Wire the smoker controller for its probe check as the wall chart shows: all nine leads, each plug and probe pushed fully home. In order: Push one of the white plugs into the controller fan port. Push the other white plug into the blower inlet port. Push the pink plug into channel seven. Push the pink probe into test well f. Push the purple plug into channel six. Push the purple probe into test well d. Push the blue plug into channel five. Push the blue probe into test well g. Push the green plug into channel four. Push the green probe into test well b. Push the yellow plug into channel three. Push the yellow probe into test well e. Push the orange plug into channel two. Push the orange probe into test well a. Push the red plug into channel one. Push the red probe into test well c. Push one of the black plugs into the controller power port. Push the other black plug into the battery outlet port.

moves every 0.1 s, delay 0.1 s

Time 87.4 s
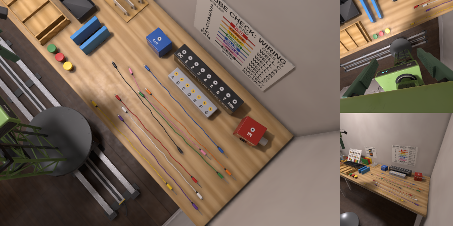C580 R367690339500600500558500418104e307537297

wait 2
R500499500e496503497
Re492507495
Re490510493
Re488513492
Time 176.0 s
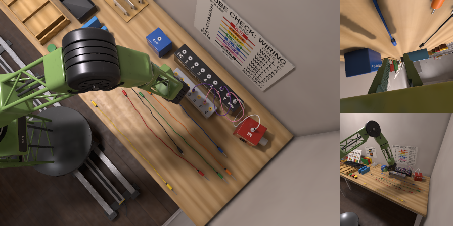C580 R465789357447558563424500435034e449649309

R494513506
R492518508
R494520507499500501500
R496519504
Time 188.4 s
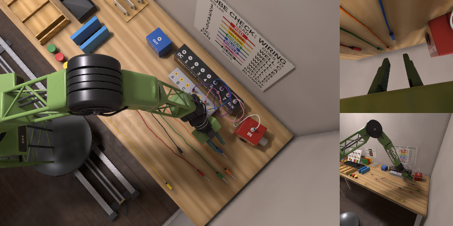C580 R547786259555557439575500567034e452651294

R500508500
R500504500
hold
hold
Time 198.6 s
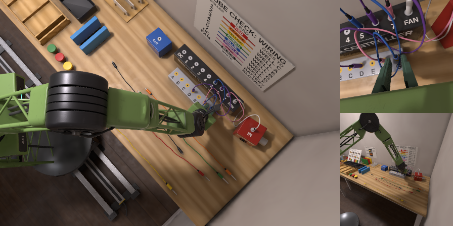C580 R536784303542582539568500427024e444637280

R485460486
R485461488499501501500
R485464492498503502500
R485474497497505504510
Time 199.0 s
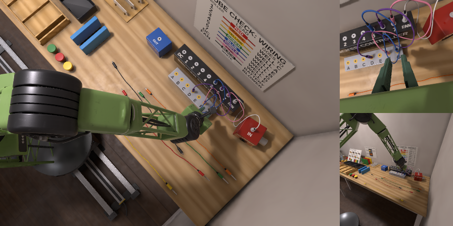C580 R530767298542582537566500425024e433623278

R484486501495508507500
R485496504494509508500
R486499506494509507500
R487500505495508507500
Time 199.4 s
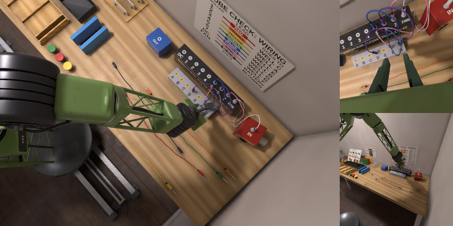C580 R523763299538589526556500417034e427617283

R488501505496508507500
R488501504496508507500
R487501504496508507500
R487500505496508508500
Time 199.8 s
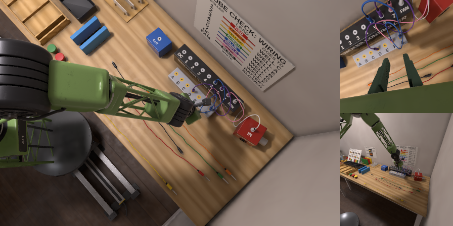C580 R518763301531594517546500411034e425615288

R486500505496509509500
R484500505495511510500
R481500506495512511500
R477501508495515514500
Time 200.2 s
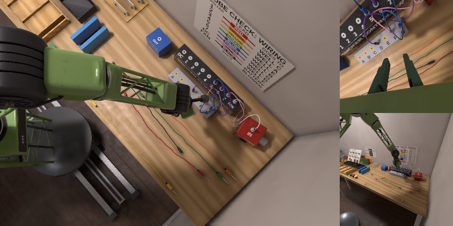C580 R511763304519598507532500405034e424614294

R471501509496519518500
R465500513496522522500
R460500515498525526500
R457500516500527528500
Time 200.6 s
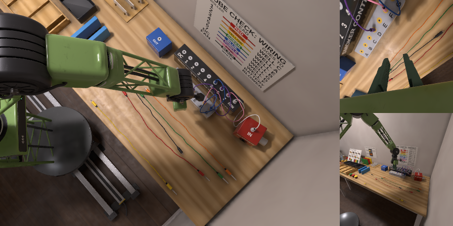C580 R496763309489599500500500400034e425616299

R456500517503527529500
R455501519507527529500
R455502519510528528500
R457507518513528527500
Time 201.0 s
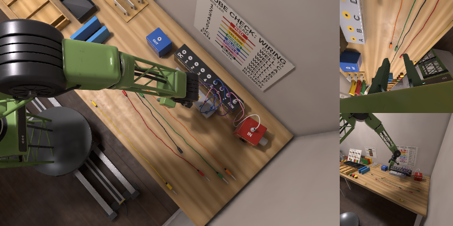C580 R477764317454586520460500408034e431622296

R459517518515527525500
R463527517515525521500
R471534514514520516500
R481535509510514510500
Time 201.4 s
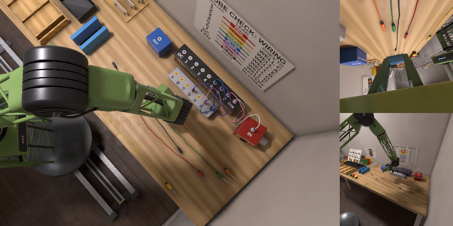C580 R461774323443563553431499427034e441633288

R491535505506508505500
R496529502503503502500
R499522500
R500514500
